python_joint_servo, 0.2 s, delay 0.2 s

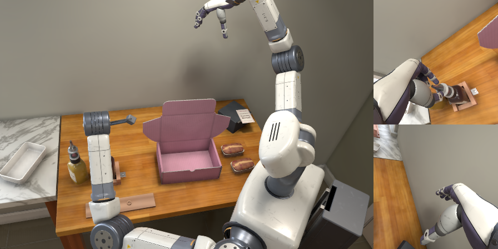R joints 141 51 -86 68 -87 108 -161, 495 -381 1355, 0 0 -100, 100 0 0, 96, tips 15 -12 123, 21 106 124, 4 106 125, -13 107 122, -28 104 102. L joints 73 15 -34 83 54 -98 5, 637 66 1056, -1 0 -100, -77 64 0, 9, tips 15 -29 124, 15 -63 125, 6 -44 74, -10 -40 66, -22 -39 60. Torso joints 612. Base. Camera 60 585 1900, 32 -64 -70, -85 -52 9
right.servo_j([2.465, 0.882, -1.495, 1.193, -1.519, 1.878, -2.816])
right.gripper.move(0.096)
right.move_thumb(0.015, -0.012, 0.123)
right.move_index(0.021, 0.106, 0.124)
right.move_middle(0.004, 0.106, 0.125)
right.move_ring(-0.013, 0.107, 0.122)
right.move_little(-0.028, 0.104, 0.102)
left.servo_j([1.280, 0.256, -0.601, 1.442, 0.951, -1.718, 0.084])
left.gripper.move(0.009)
left.move_thumb(0.015, -0.029, 0.124)
left.move_index(0.015, -0.063, 0.125)
left.move_middle(0.006, -0.044, 0.074)
left.move_ring(-0.010, -0.040, 0.066)
left.move_little(-0.022, -0.039, 0.060)
torso.move(0.612)
base.move(0.000, 0.000, 0.000)

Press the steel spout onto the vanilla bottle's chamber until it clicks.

left.gripper.move(0.000)
left.move_thumb(0.015, -0.036, 0.124)
left.move_index(0.016, -0.055, 0.125)
left.move_ring(-0.010, -0.041, 0.065)
left.move_little(-0.021, -0.039, 0.060)
